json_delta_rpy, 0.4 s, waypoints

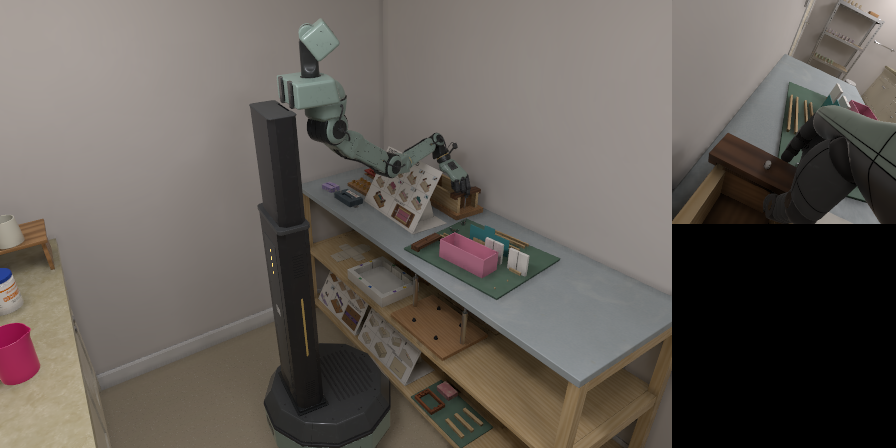R 778 112 119, 22 -1 -98, 1 -100 2, 31, tips 19 21 149, 20 90 150, 8 52 89, -13 49 79. Base. Camera -575 -1562 1080, 35 81 -47, 91 -42 -5

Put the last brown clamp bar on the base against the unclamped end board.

{"arm": {"position": {"x": -1.7, "y": -3.4, "z": 47.2}, "rotation": {"roll": 0.2, "pitch": 0.5, "yaw": 2.5}, "thumb": {"thumb_x": 0.0, "thumb_y": -1.0, "thumb_z": 0.0}, "index": {"index_x": 0.0, "index_y": 1.0, "index_z": 0.0}, "middle": {"middle_x": 0.0, "middle_y": 0.1, "middle_z": 0.2}, "ring": {"ring_x": 0.0, "ring_y": 0.0, "ring_z": 0.1}}}
